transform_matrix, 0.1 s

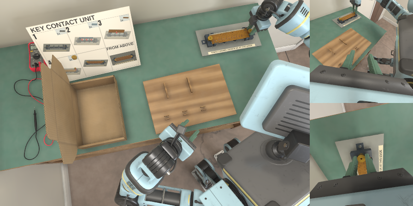R 609 -412 48, 0 1 -100, -95 31 0, 23. L 367 185 267, 14 -78 -61, -98 -18 0, 40. Base. Camera 352 355 1049, 20 -14 -97, -55 -83 1
right matrix: -0.313 -0.950 0.001 0.609 -0.950 0.313 0.006 -0.412 -0.006 0.001 -1.000 0.048; gripper: 0.023
left matrix: 0.108 -0.984 0.143 0.367 -0.603 -0.179 -0.777 0.185 0.790 -0.003 -0.613 0.267; gripper: 0.040
base: 0.000 0.000 0.000

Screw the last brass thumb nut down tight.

right matrix: -0.387 -0.922 0.002 0.608 -0.922 0.387 0.006 -0.412 -0.006 0.001 -1.000 0.048; gripper: 0.000
